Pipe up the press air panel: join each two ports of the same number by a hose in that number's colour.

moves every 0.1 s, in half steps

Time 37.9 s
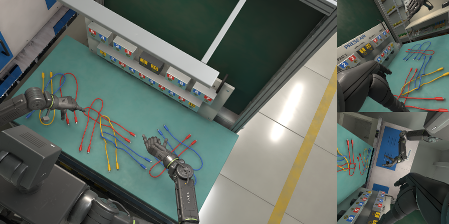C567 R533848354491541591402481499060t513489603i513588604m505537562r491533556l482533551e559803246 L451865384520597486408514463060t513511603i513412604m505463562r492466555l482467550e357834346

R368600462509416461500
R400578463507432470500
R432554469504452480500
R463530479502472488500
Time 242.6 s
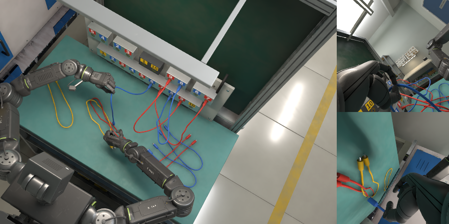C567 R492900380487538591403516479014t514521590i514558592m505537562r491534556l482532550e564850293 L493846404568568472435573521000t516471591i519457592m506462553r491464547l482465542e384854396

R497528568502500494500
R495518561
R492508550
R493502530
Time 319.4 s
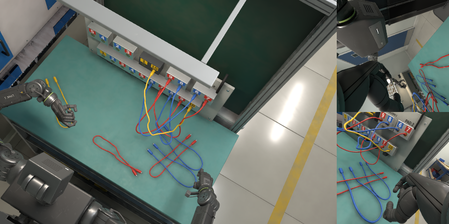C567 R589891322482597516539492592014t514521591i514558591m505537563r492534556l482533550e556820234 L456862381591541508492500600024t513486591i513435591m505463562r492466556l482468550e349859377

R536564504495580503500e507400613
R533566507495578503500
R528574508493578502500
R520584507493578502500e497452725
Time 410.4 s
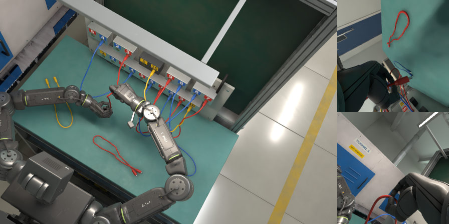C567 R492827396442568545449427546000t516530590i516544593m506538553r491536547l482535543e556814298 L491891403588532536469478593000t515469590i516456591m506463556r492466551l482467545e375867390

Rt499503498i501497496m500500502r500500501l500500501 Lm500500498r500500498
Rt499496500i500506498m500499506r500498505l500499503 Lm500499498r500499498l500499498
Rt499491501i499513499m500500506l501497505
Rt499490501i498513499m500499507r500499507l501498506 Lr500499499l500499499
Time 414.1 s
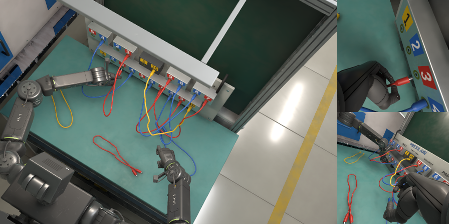C567 R542861338477597511486486598014t514521590i514558591m506537562r491534555l482533550e545794243 L497898448583552520556424468000t514470590i516456592m506462552r491464546l481465542e407849398

hold
R496498499 Li502512493l500500501
R494498500 Lt502487493i503512492r500500501
L496500499
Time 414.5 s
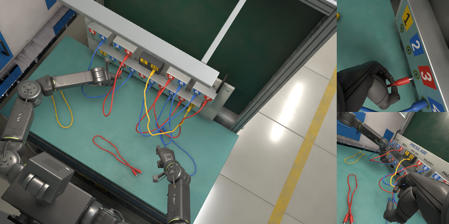C567 R541861338477597511486486598014t514521590i514558591m506537562r491534555l482533550e545794243 L497898448583552520556424468000t514470591i516456592m506461552r491464547l481465543e407849398

Li503513492
Lt502486492i503513491m500501501l501500500
L498498499i503514491
Lt502485492
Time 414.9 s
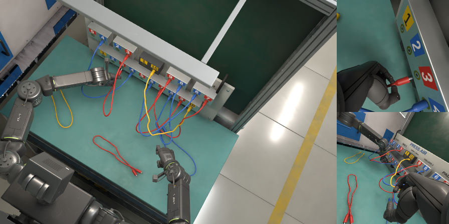C567 R541861338477597511486486598014t514521590i514558591m506537562r491534555l482533550e545794243 L497898448583552520556424468000t515470590i516456592m506462553r491464547l482465543e407849398

Li503515490
L497498500t502484491
L495498503
L496496507i503516489
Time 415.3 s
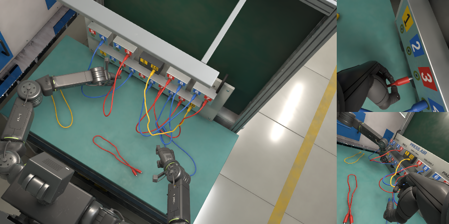C567 R541861338477597511486486598014t514521590i514558591m506537562r491534555l482533550e545794243 L497898448583552520556424468000t515470590i516456592m506462553r491464547l482465543e407849398

L499496510t502483491
L502496510t502483490
L504498508t503482490i504517488
L502498507t503482489
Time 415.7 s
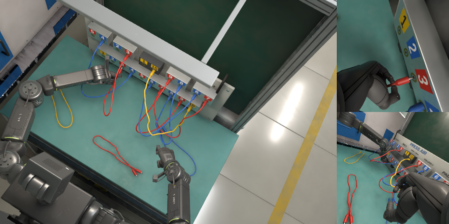C567 R541861338477597511486486598014t514521590i514558591m506537562r491534555l482533550e545794243 L497898450583552520556424468000t515469590i516456592m506462553r491464547l482465543e409849398

L502496507i504517487
L499492504t503481489
L497486503t503482490i504517488
L496480502t502487493i503513492m500499499r500500499
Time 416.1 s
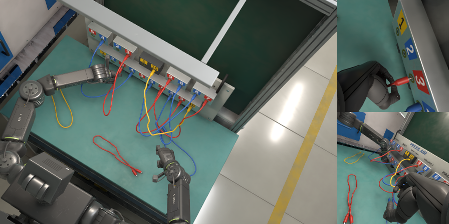C567 R541861338477597511486486598014t514521590i514558591m506537562r491534555l482533550e545794243 L498897451583552520556424468000t515469590i516456591m506462553r491464547l482465543e409849398

L495478503t502485492i503515490
L499484507t503482490i504517488
L504492514t503480488i504518486
L510498519t504479487i505520485m500501501
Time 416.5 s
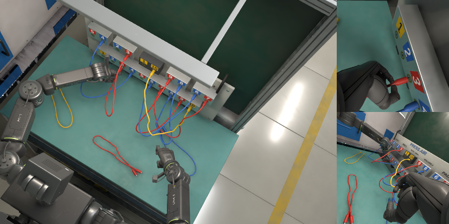C567 R541861338477597511486486598014t514521590i514558591m506537562r491534555l482533550e545794243 L497894451583552520556424468000t515469589i516456591m506462552r491464546l482465543e409848398

L513500522t504478486i505520484
L514500517i505520485
L512500513t503479488
L508500509
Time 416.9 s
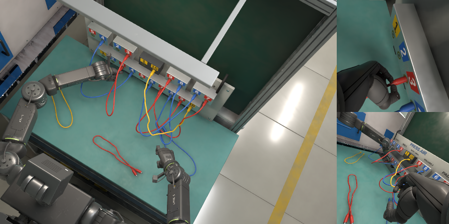C567 R541861338477597511486486598014t514521590i514558591m506537562r491534555l482533550e545794243 L499895453583552520556424468000t515468588i516456590m506463553r491464546l482465543e412848397

L499496510
L498498512
L499502510
L499502504
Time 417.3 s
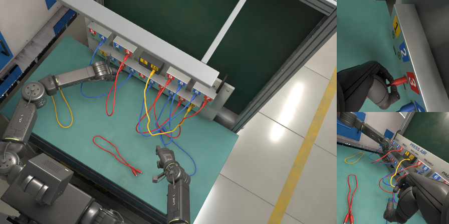C567 R541861338477597511486486598014t514521590i514558591m506537562r491534555l482533550e545794243 L499895453583552520556424468000t515469589i516456590m506463553r491464546l482465543e412848397

L495498496
L494498495
hold
hold
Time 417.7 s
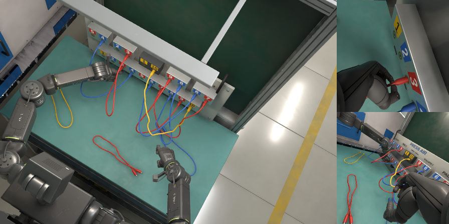C567 R541861338477597511486486598014t514521590i514558591m506537562r491534555l482533550e545794243 L498895452583552520556424468000t515469589i516456591m506463553r491464546l482465543e411848398

hold
L498498499t503479487
hold
R500496503503500500500 L498498499
R507490511510502501500
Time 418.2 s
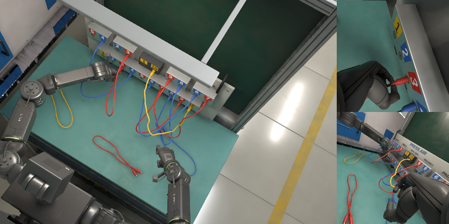C567 R541861338477597512486485598014t514521590i514558591m506537562r491534555l482533550e545794243 L498895452583552520556424468000t515469589i516456591m506463553r491464546l482465543e410848398

R516480524520504501500e515520497
R533470538534508503500e522532492
R552458549548512502500e530548489
R580450557558522499500e540568484
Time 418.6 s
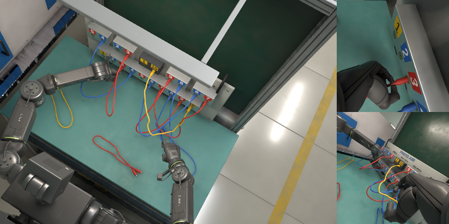C567 R548855346477592533491465593014t514521590i514558591m506537562r491534555l482533550e548799242 L498895452583552520556424468000t515469589i516456591m506463553r491464546l482465543e410848398

R607448556564534496500e544586479
R638456548562546495500e547604482
R664478531555558494500e545620483
R684510511539570497500 Li505520485
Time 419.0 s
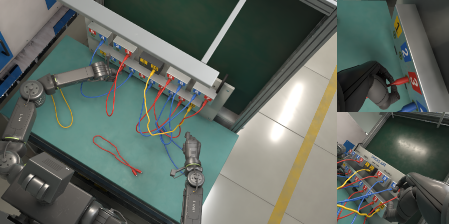C567 R573848355493575566513435575014t514521590i514558591m506537562r491534555l482533550e555815238 L498895452583552520556424468000t515469589i516456591m506463553r491464546l482465543e410848398

R691556488519576503500e536648494 Lt502483491i503516489m500499499
R678606469497572510500e527654499 Lt502488494i503512493l500500499
R645658458476562522500e516664509 Lt501489495i502511494
R597700456462542533500e506666518
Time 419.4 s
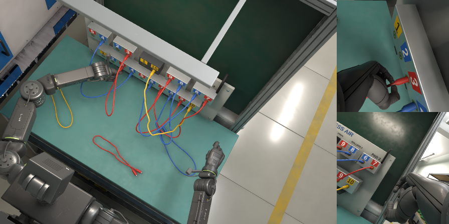C567 R603867351514576563546439564014t514521590i514558591m506537562r491534555l482533550e561839237 L498895452583552520556424468000t515469590i516456591m506462552r491464546l481465542e410848398

R543720458452520541500e493662523 Ll500500501
R494710464447496541500e487642531 Lt502487493i503513492
R463674466443474533500e483618536 Lt502485492i503515490
R450624463445456522500e488586537 Lt503483490i504517488m500501501
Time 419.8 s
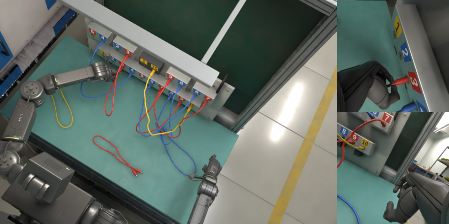C567 R603902343494593536554473579014t514521590i514558591m506537562r491534555l482533550e559863242 L498895452583552520556424468000t515469590i516456591m506462552r491464546l481465543e410848398

R452574457451442511500e492558535 Lt503481488i504519486
R456538453459436505500e497536531 Lt503479487i505520485
R462514455469436503500e500522528
R467502462477442502500e502514525 Lt503483491i504517489m500499499
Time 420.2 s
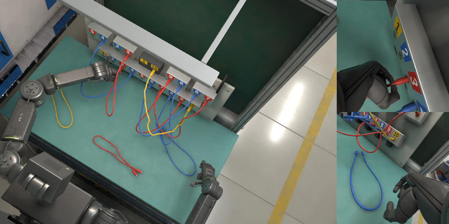C567 R595910335482598510522495597014t514521590i514558591m506537562r491534555l482533550e558871246 L498895452583552520556424468000t515469590i516456591m506463553r491464546l481465543e410848398

R472496468485454503500e502510520 Lt502486493i503514492
R480492478490466502500 Lt501489495i502512494
R488494487496480502500
Lt502487493i503514492
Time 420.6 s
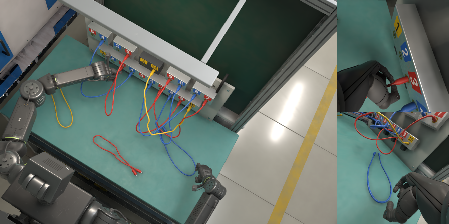C567 R592909332479598501503500600014t514521590i514558591m506537562r491534555l482533550e558872249 L498894452583552520556424468000t515469590i516456592m506462552r491464546l481465543e410848398

Lt502484491i503516489m500501501
Lt503482490i504517488
Lt503481488i504519486
Lt504479486i505520484
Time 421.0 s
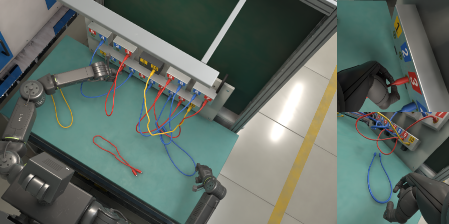C567 R592909331479598501503500600014t514521590i514558591m506537562r491534555l482533550e558873249 L498895452583552520556424468000t515469590i516456591m506463553r491464546l481465543e410848398

Lt504478486i505521484
Lt503481488i504519486
Lt503483490i504517488r500500501
R498500499 Lt501490495i502508494m499500503r500501503l501501502
R498502499e503494500 Lt500503499i499495499m499502506r500503504l501503503
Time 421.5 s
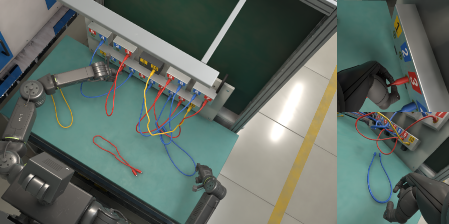C567 R592909331479598501503500600014t514521590i514558591m506537562r491534555l482533550e558872249 L498895452583552520556424468000t515469590i516455591m505463554r491464548l481465544e410848398

R498504499e504488498 Lt499510501i498487501m500501505r500501505l501501505
R497504497e504488498 Lt500512502i498486501r500501505l500501503
R497502497e503494500 Lm500500503r500500504l500500502
R496504499 L491496498t500503500i500496500m500499506r500500504l500500501
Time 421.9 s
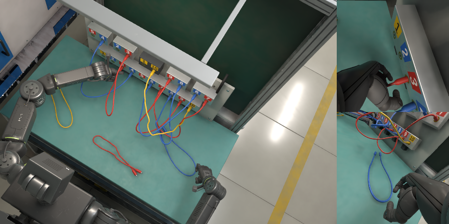C567 R592910331479598501503500600014t514521590i514558591m506537562r491534555l482533550e559871248 L498894452583552520556424468014t514480591i514442592m505464559r491466553l482467548e410848398

R497506500 L477486493498500499500m499499507r500500504l500500501
R497506500 L464470483491496498500i500501500r500500505l501500501
R496506499 L462452465474486497500m500499504l501500501
R496506499 L464438446454474495500m500500499r501500500l500500501e473464504
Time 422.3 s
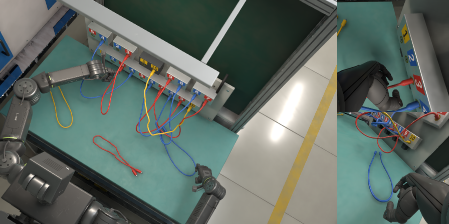C567 R592912332479598501503500600014t514521590i514558591m506537562r491534555l482533550e559871248 L493889449583553519556421477014t514479590i514442592m505463566r492466558l482467549e405846398

R497508497e497506503 L464432425437468491500r500500498l500500501e470454501
R498510499 L456432413431466489500e452440498
R498510499 L438438400432468485500m500500498e423440495
R496510499 L421444395436470483500r500500499e401456490
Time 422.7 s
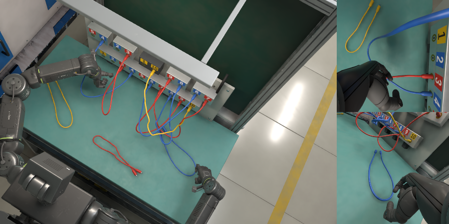C567 R592914331479598501503500600014t514521590i514558591m506537562r491534555l482533550e558872249 L485878434583554515551416519014t514479590i514442592m505463563r492466556l482467549e396837399

R496508499 L410450390439474483500e382482482
R496508499 L407454387439476483500e380502475
R498508499 L412458384438474484500e385510469
R498508499 L420462381433470486500e390516463
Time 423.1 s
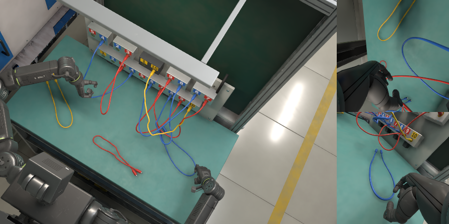C567 R592915331479598501503500600014t514521590i514558591m506537562r491534555l482533550e558873249 L470871415586549511536425555014t514479590i514442592m505463562r492466555l482467549e376835395

R498508499 L431468377428466486500e401514459
R498506499 L440472376424464488500
R498506499 L446476378421464485500
L449478381421464485500
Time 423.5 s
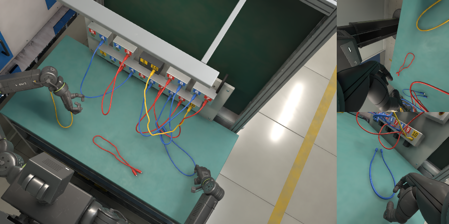C567 R592917331479598501503500600014t514521590i514558591m506537562r491534555l482533550e558874249 L460866394588547509515454588014t514479590i514442592m505463562r492466555l482467550e359838387

R498504499 L450480385423466482500
L455480395428468483500
R498504499 L463484414438474484500
L473488436453480487500
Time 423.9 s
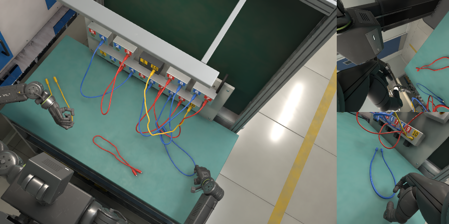C567 R592917331479598501503500600014t514521590i514558591m506537562r491534555l482533550e558874249 L453863377590542508495492600014t514479590i514442592m505463562r492466555l482467550e344841376

L484494463
hold
L498498496496500499500
hold
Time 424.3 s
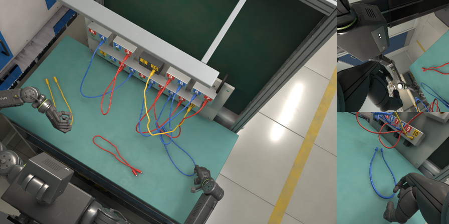C567 R592918331479598501503500600014t514521590i514558591m506537562r491534555l482533550e558874249 L452862374591541508491500600014t514479590i514442592m505463562r492466555l482467550e341842372

hold
R489512504
R478524510
R473536514
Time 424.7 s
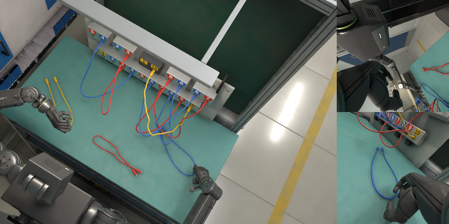C567 R590920333479598501503500600014t514521590i514558591m506537562r491534555l482533550e557875249 L452862374591541508492501600014t514479590i514442592m505463562r492466555l482467550e341842372

R474536512
R484536507
R490530502
R496520499
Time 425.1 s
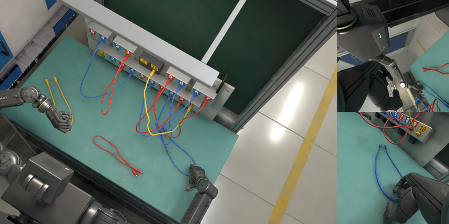C567 R587926334479598501503500600014t514521590i514558591m506537562r491534555l482533550e556878250 L452862374591541507492501600014t514479590i514442592m505463562r492466555l482467550e341842372

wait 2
Rt501499501 L498500499
hold
Rt501502501i500498501
Rt501504501i501496501
Ri501495501
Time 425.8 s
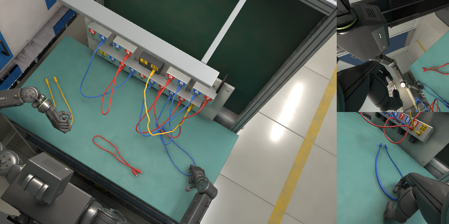C567 R587926334479598501503500600011t514523590i514556591m506537562r491534555l482533550e556879250 L451862374591541507492501600014t514479590i514442592m505463562r492466555l482467550e341842372

Rt500503500i500495500
Rt500502500i500495500
Rt500502500i500495500
Rt500502500i501495500
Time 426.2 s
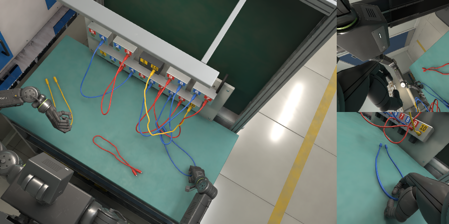C567 R587927334479598501503500600005t515526590i515550591m506537562r491534555l482533550e556879250 L451862374591541507492501600014t514479590i514442592m505463562r492466555l482467550e341842372

Rt500503500i501495500
Ri501495500
Rt499503500i500496500
Rt499503501i500496500
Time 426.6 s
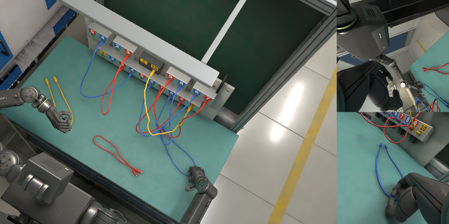C567 R587927334479598501503500600000t515529590i516544591m506537562r491534555l482533550e556879250 L451862374591541507492501600014t514479590i514442592m505463562r492466555l482467550e341842372

Rt499504501i500496500
Ri501496499
Rt500501500i500499499
Rt501507497i502493496m500500499r500500499l500500499
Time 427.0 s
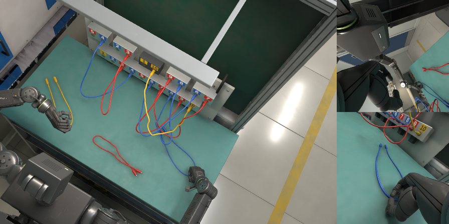C567 R587926334479598501503500600000t515530591i516544592m506537562r491534555l482533550e556879250 L451862374591541508492501600014t514479590i514442592m505463562r492466555l482467550e341842372

Rt501512494i502488492m500500497r500500497l500500498
Rt501516491i502485489
Rt501516491m500500497l501500498
Rm500500497r500500498l501501498
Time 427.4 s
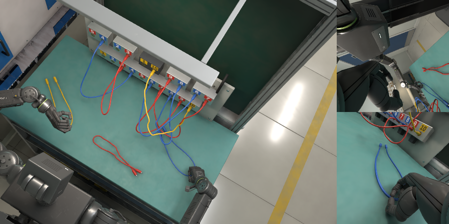C567 R587926334479598501503500600000t515530590i516543592m506537559r491534553l482533548e556879250 L451862374591541507492501600014t514479590i514442592m505463562r492466555l482467550e341842372

Rr500500498
Rm500500497r500500498l500500498
Rr500500498l500500498
Rm500500498r500500498
Rm500500498r500501498l500501498
R501500498m500500498r500501498
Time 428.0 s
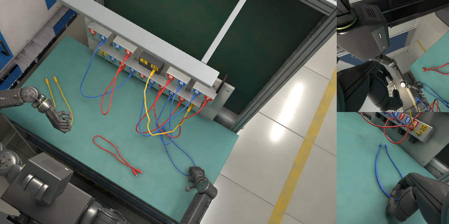C567 R587926334479598501503500600000t515530590i516543592m506537555r491534549l482534544e556879250 L451862374591541507492501600014t514479590i514442592m505463562r492466555l482467550e341842372

R500482497m500501498
R498458496503498500500r500501499l500501499
R490422487512490502500t502514493i503487491r500501499
R481396473523480507500t501509496i502491494
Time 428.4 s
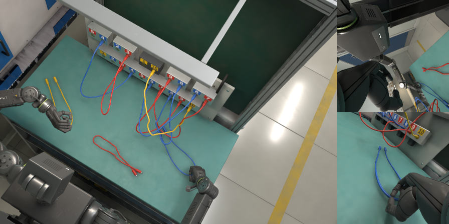C567 R587921334479598502501498600000t515530590i516543592m506538553r492536548l482535543e556876248 L452862374591541507492501600014t514479590i514442592m505463562r492466555l482467550e341842372

R473376461535470508500t501508496r500501499
R468366455541462511500t501510495i502490493e497458448
R463360453543460510500t501512494i502488492e500442448
R458358457543460510500t502513493i503487491e500442453
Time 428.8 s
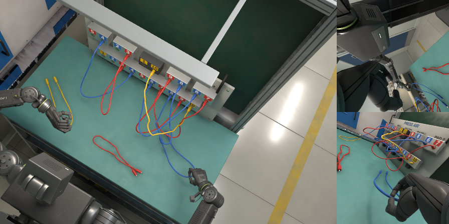C567 R582899327473594518483476596000t515530591i516544592m506538553r492536547l482535543e556868239 L451862374591541507492501600014t514479590i514442592m505463562r492466555l482467550e341842372

R446358468541462511500t502514492i503486490e497462466
R435362481538464511500t502516490i503484488
R418372501533468510500
R405384517528474508500
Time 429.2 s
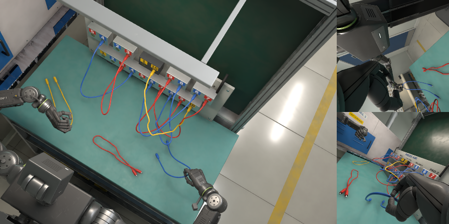C567 R572876324463587532466455582000t515530591i516543592m506538553r492536547l482535543e555865235 L452862374591541507492501600014t514479590i514442592m505463562r492466555l482467550e341842372

R394398533520480507500
R387406544516486506500e512480510
R384412551515488504500e518462513
R384416554513490503500e522444514
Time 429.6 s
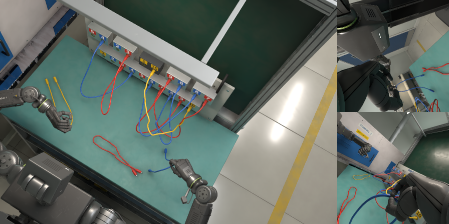C567 R553859331457582537459446573000t515530591i516543592m506538553r492536547l482535543e557862236 L452862374591541507492501600014t514479590i514442592m505463562r492466555l482467550e341842372

R392422550512490505500
R400430547512490505500e523434522
R409436543510492506500e522466536
R407440545512492505500e522512563
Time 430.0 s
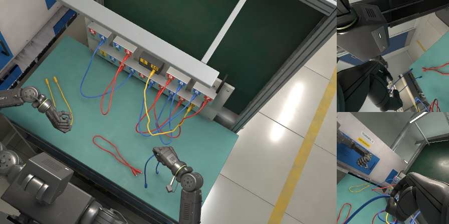C567 R536847340453579539456441568000t515530591i516543592m506538553r492536547l482535543e561851240 L451862374591541508492501600014t514479590i514442592m505463562r492466555l482467550e341842372

R402440548510492503500e523542590
R391438558513492503500
R382438565513490503500
R374440569515490504500
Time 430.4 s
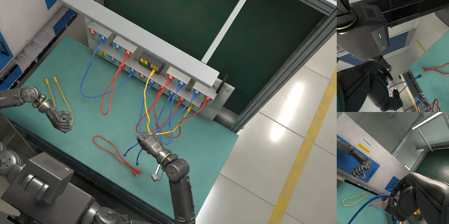C567 R519837350450576542454436562000t515530591i516543592m506538553r492536547l482535543e565858257 L452862374591541508492500600014t514479590i514442592m505463562r492466555l482467550e341842372

R371444572513488503500
R371448572515488504500
R371454572515488504500
R380458569515490504500e476480631
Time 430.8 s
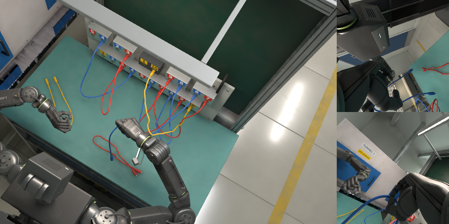C567 R497828362446572543451431553000t515530591i516543592m506538553r492536547l482535543e565858283 L451862374591541508492501600014t514479590i514442592m505463562r492466555l482467550e341842372

R390464562513492503500e470476616
R413470547510494501500
R435478534507496501500
R460486519
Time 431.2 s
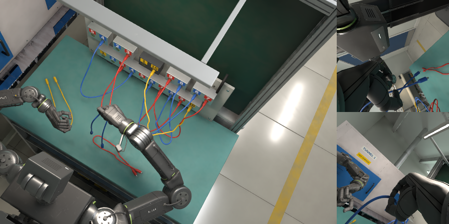C567 R481823372443569544449428547000t515530591i516543592m506538553r492536547l482535543e560854300 L451862374591541507492501600014t514479590i514442592m505463562r492466555l482467550e341842372

R482492509504498501500t502515491i503486489
Rt501510495i502490493
R500498497502500501500t501508496i502492494
hold
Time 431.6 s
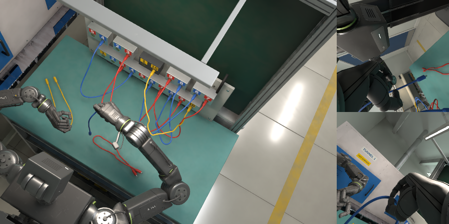C567 R479822373442568545449427546000t515530591i516544593m506538553r492536547l482535543e559854303 L451862374591541507492501600014t514479590i514442592m505463562r492466555l482467550e341842372

hold
hold
hold
hold
